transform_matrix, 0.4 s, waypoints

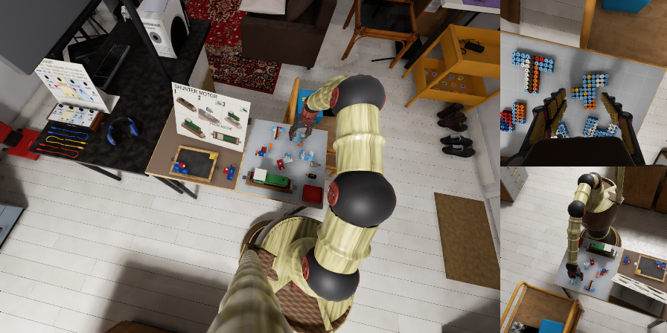R 653 167 46, -1 0 -100, 43 -91 0, 75. Base. Camera 32 215 1004, 33 14 -93, 38 -92 0
matrix: 0.905 0.425 -0.007 0.653 0.425 -0.905 -0.002 0.167 -0.007 -0.001 -1.000 0.046; gripper: 0.075
base: 0.000 0.000 0.000

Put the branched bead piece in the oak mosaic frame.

matrix: 0.905 0.425 -0.006 0.654 0.425 -0.905 -0.002 0.168 -0.007 0.000 -1.000 0.026
